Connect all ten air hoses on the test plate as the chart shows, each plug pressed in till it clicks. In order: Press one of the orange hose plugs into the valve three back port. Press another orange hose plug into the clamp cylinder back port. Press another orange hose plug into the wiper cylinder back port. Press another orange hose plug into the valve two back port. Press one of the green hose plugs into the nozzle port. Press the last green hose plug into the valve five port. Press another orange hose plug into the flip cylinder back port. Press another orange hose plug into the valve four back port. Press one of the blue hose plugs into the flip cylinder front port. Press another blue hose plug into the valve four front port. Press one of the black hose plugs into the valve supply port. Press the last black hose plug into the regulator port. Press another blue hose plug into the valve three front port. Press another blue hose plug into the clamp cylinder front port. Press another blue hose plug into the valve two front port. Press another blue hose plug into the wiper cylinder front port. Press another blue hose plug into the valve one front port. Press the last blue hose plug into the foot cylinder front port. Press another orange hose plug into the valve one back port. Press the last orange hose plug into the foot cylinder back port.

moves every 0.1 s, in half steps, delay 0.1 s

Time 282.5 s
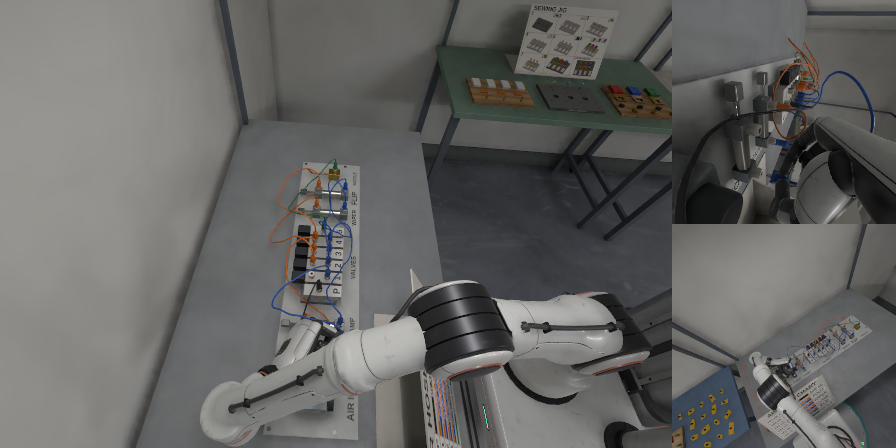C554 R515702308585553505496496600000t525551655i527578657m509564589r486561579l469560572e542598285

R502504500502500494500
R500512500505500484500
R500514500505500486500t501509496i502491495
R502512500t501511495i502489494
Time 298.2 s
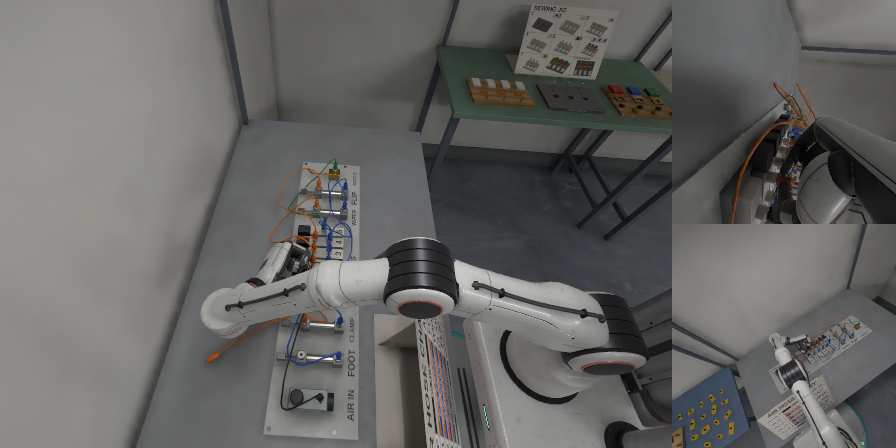C554 R496706363582553521479494598000t521552654i526579658m509564589r486561579l469559572e536610308

hold
hold
hold
hold
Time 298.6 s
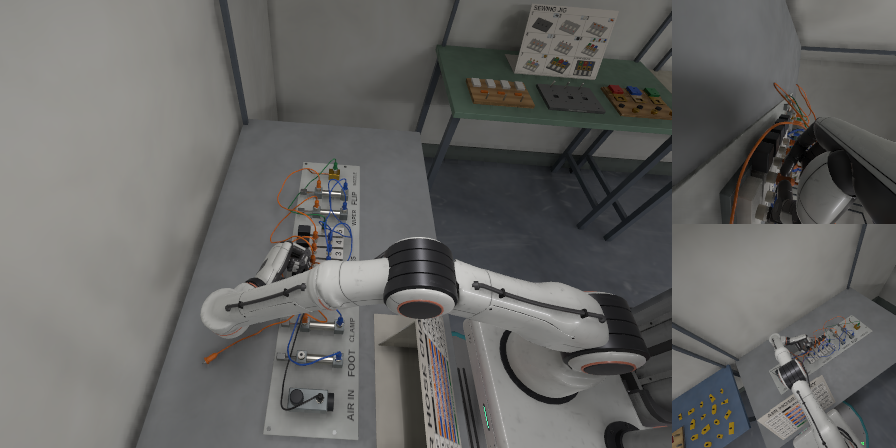C554 R496706363582553521479494598000t521552654i526579658m509564589r486561579l469559572e537610308

hold
Rt506523488i505475484
R506504498t503511495i502487493
R506494498t500499500i500499500
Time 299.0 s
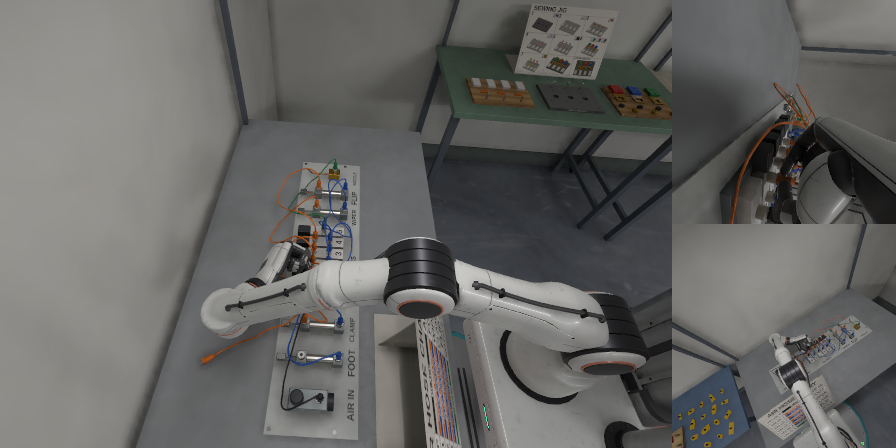C554 R496707363582553521479495598000t521552654i526579658m509564589r486561579l469559572e537610308

R504490498i500501500
R500488496t499498500i500502500
R490480493t500497500i500503500
R478472492t500496500i500503500
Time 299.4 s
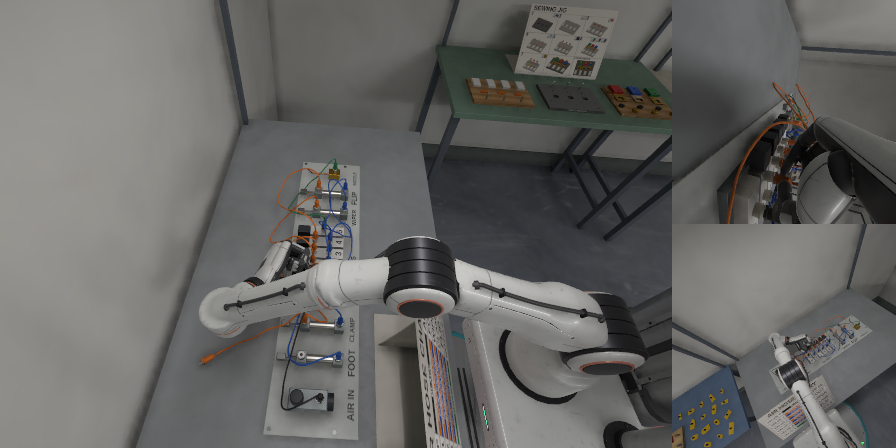C554 R495704362582553520479495598002t521550654i526581658m509564589r486561579l469559572e537609307

R465462491t501493500i499509499m500498507r500500504l500499502
R463458489t502496500i499507499m500499508r500497508l501497508
R478470492t502498500i499504499m500499508r500498505l501498505
R496490498t502501500i500500499m500500509r500497508l501498508
